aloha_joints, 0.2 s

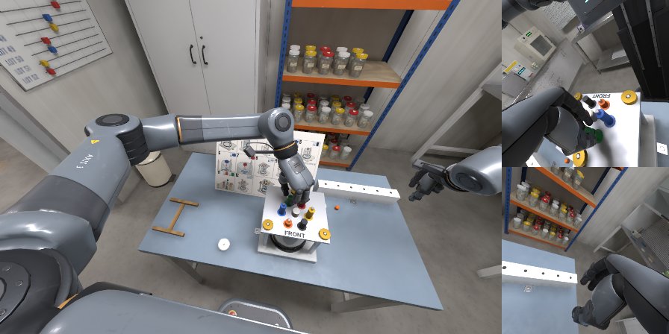R joints 109 104 -127 107 -112 46 -116, 520 -429 219, -1 0 -100, 87 -49 -1, 41, tips 17 18 123, 26 75 125, 6 75 124, -13 40 66. L joints 75 41 -78 87 -58 70 96, 428 -52 223, 2 -4 -100, 69 72 -1, 14, tips 16 -28 124, 24 -58 125, 6 -59 126, -14 -43 56. Torso joints 718. Base. Head 10 48. Camera 128 14 671, 66 12 -74, 18 -98 0
[1.305, 0.723, -1.354, 1.525, -1.010, 1.225, 1.671, 0.15, 0.016, -0.028, 0.124, 0.024, -0.058, 0.125, 0.006, -0.059, 0.126, -0.014, -0.043, 0.056, 1.911, 1.816, -2.209, 1.871, -1.959, 0.806, -2.018, 0.42, 0.017, 0.018, 0.123, 0.026, 0.075, 0.125, 0.006, 0.075, 0.124, -0.013, 0.040, 0.066, 0.718, 0.000, 0.000, 0.000, 0.179, 0.839]

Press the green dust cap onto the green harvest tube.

[1.305, 0.723, -1.354, 1.525, -1.010, 1.226, 1.671, 0.25, 0.016, -0.026, 0.124, 0.025, -0.065, 0.125, 0.006, -0.066, 0.125, -0.014, -0.042, 0.061, 1.910, 1.816, -2.209, 1.871, -1.959, 0.806, -2.018, 0.43, 0.017, 0.017, 0.123, 0.026, 0.075, 0.125, 0.006, 0.076, 0.124, -0.013, 0.040, 0.066, 0.718, 0.000, 0.000, 0.000, 0.179, 0.839]
